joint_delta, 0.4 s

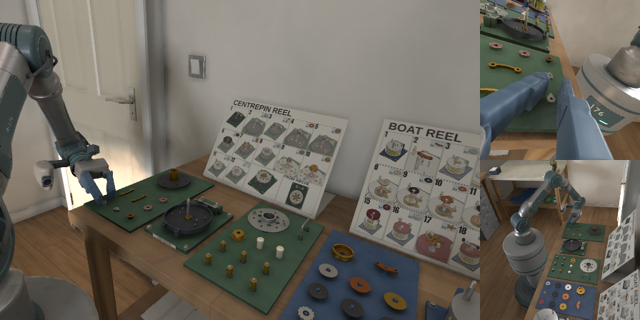R joints 6 49 98 -28 103 -20, 380 -153 33, -89 -37 -27, -40 91 8, 17. Torso joints 75. Base. Camera -368 -244 431, 86 -35 -37, -35 -93 7

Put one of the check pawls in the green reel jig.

R501510496500494502500 B500500500
